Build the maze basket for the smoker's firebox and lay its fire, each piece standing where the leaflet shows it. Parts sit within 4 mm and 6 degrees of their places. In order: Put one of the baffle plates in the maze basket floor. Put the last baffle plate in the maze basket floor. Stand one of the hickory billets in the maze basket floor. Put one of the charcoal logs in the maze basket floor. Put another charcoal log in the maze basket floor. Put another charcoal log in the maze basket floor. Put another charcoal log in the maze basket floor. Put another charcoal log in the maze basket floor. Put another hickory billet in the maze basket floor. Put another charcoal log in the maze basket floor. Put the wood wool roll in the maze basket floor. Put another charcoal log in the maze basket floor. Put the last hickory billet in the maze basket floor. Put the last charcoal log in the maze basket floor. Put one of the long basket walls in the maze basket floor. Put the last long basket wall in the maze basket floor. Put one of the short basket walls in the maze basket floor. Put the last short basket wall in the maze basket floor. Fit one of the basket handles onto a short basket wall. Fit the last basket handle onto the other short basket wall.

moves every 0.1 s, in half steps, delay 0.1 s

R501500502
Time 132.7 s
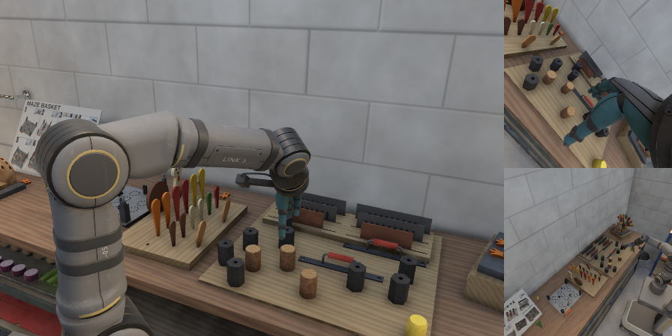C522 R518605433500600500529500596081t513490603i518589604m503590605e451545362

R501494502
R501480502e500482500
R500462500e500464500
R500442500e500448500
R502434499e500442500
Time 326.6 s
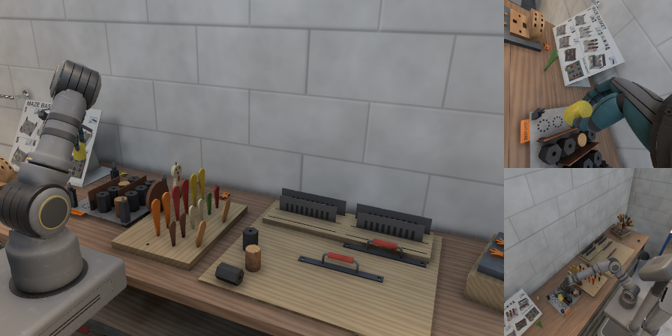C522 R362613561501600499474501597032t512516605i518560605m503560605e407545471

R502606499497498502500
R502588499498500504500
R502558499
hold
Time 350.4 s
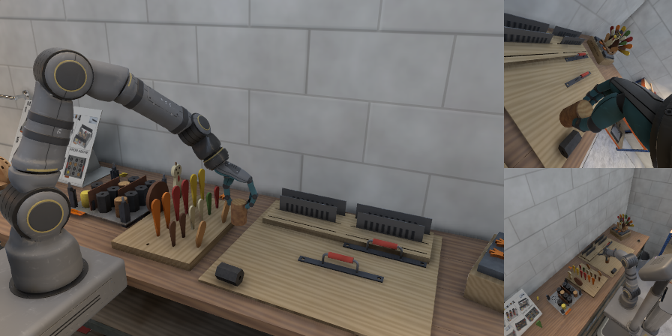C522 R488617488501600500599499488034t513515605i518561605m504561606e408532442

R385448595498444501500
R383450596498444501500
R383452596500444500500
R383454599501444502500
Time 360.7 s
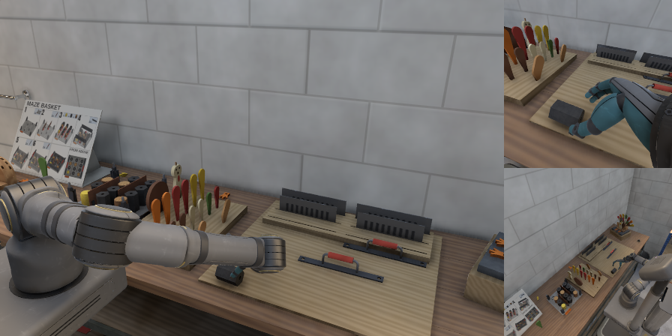C522 R493652460446579531550500587058t512504605i518574605m503574605e444586387

R473538517
R476532515
hold
hold
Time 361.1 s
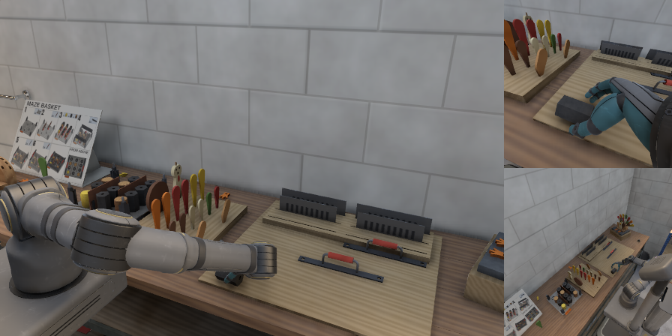C522 R489657462446579531549500587058t512504605i518574605m503574605e444587387

R498504504
Rt500503500i500497500m500497500
Rt500505500i500495500m500495500
Ri500495500
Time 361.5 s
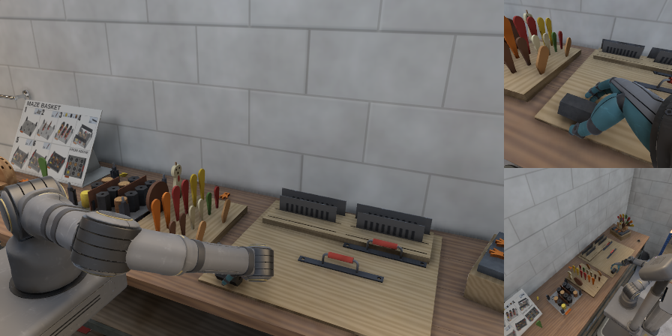C522 R489658463446579531550500587056t512505605i518573605m503573605e444588387

Rt500505500i500495500m500495500
Rt500504500i500495500m500495500
Rt500504500i500495500m500495500
Rt500504500i500495500m500495500
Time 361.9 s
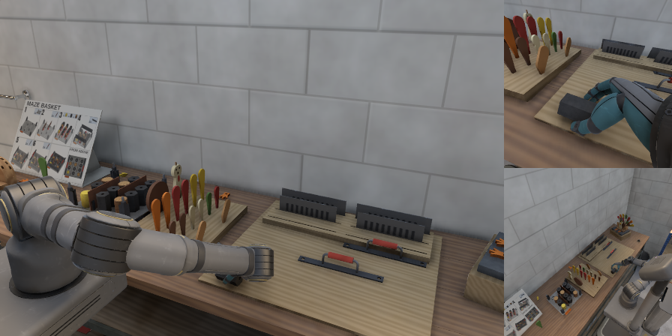C522 R489658463446579531550500587044t512510605i518567605m503567605e444588387

Rt500504500i500495500m500495500
Rt500499500i499500500m500495500
Ri500501500m500495500
Rt501504500i500497500m500499500
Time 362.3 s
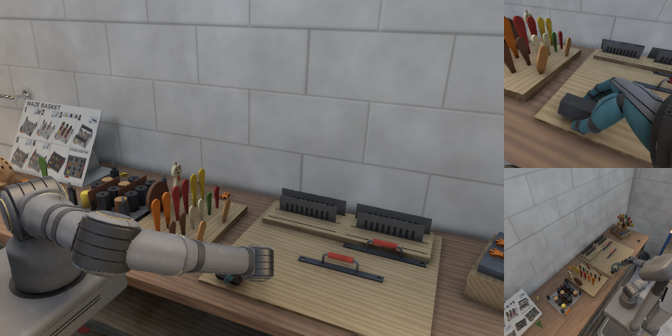C522 R489658463446579531550500587041t512510605i517565605m503562606e444588387

Rt501513499i500492499m500498499
R498498501497500499500t501515498i500491499
R498486501494504499500i500493499m500497499
R499474503489508498500t501513498i500491498m501495498
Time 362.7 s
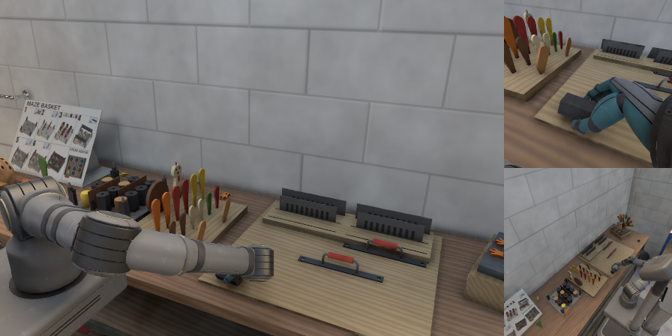C522 R488658463447579530550500587037t513513605i518564606m503562605e444587387

R499470503480516494500
R498472504469522492500
R498478504462528489500
R496482505456530487500t500513498i499491498m500495499
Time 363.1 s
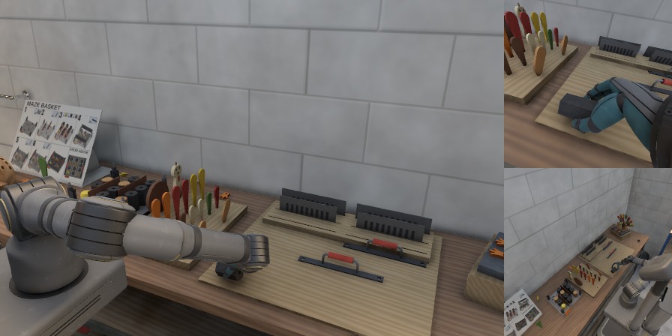C522 R488654463451583525556508582037t513513604i518563605m504561605e442575388

R499484506456532487500t500512498m500496499
R497484507456532487500t500513498m500495499
R499484506456532487500t501515498i500490499
R499486506456532487500t501517497i500489498m500494499
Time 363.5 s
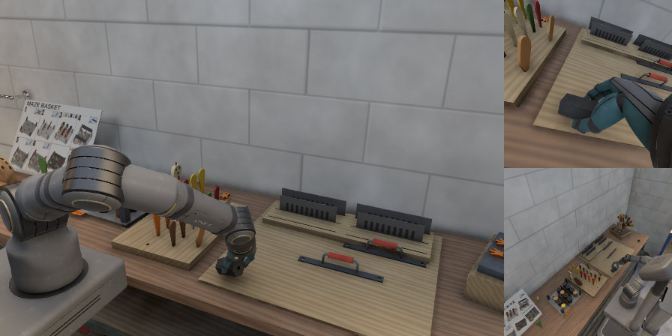C522 R488652463460591513570521568037t512513604i518563605m504561605e440558399

R499486506456532487500i499488498
R499486506456532487500
R499484506455532486500
R500484507455532486500
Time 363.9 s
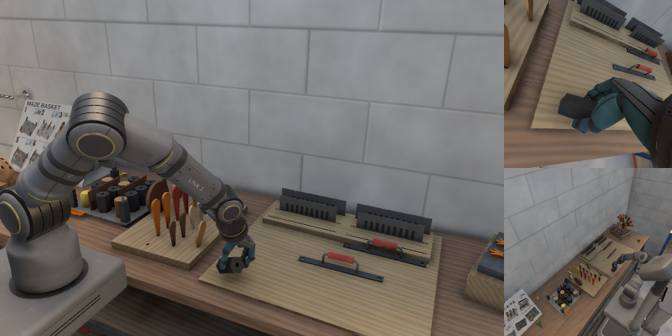C522 R488651463466594498581531550036t512514604i517563605m503561605e436545419

R501484509455532486500e464466615
R503486508455532486500
R503488508455532486500
R503490508455534486500
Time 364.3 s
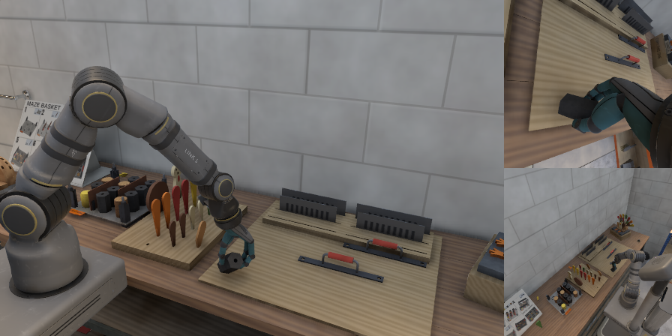C522 R488649463470594482590534528036t512514604i517563605m503561605e431540435

R504492510454534487500
R505494511454534487500
R505496511454532487500
R503500512454532487500
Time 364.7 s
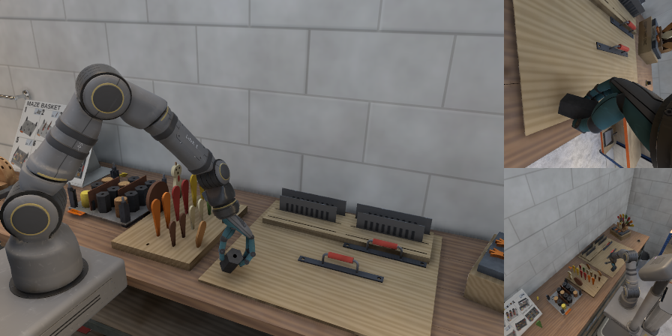C522 R489648464472590465595531504036t512514604i517563605m503561605e431542446

R503502512454532487500
R503506512455532489500
R503508512455532489500
R503510508455532489500
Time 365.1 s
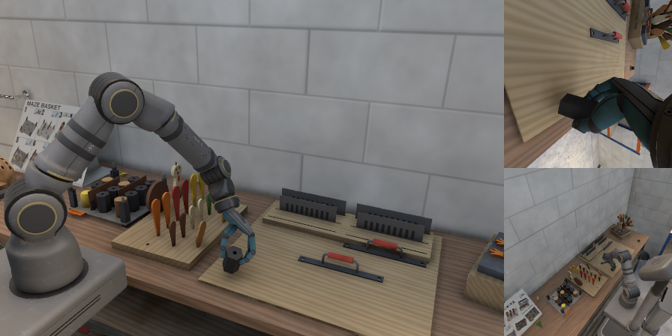C522 R489648465470581450595523481036t512514604i517563605m503561605e435549456

R503512508455532489500
R502512506455532489500
R502514503456530487500
R501516502459528488500
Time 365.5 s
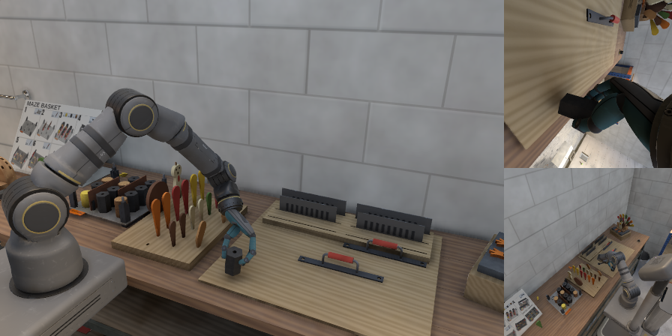C522 R489649466465570438591511461036t512514604i517563605m503561605e438561465

R501512502471520492500
hold
hold
hold
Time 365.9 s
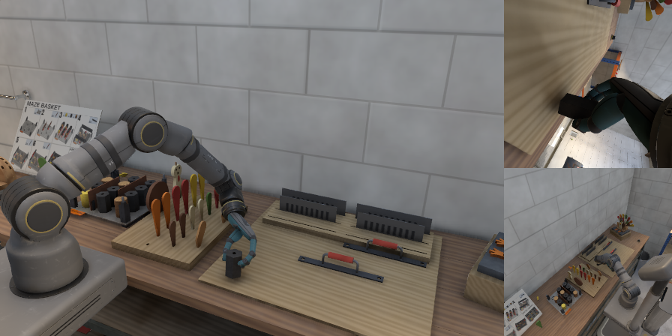C522 R490651466461562432587501451036t512514604i517563605m503561605e440568469

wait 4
R498500501
hold
hold
hold
